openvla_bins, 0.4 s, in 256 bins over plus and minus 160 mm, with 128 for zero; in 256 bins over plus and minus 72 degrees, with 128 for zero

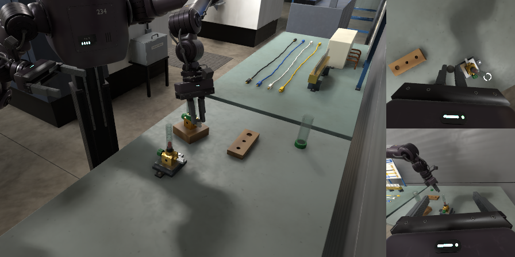R -336 -125 759, 97 22 -13, -24 58 -78, 110. L 16 -29 871, 12 95 28, -91 22 -36, 19. Base. Camera 628, 2 -83 -56

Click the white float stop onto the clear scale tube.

128 128 128 128 128 128 255 70 117 98 128 138 135 0 128 128 128
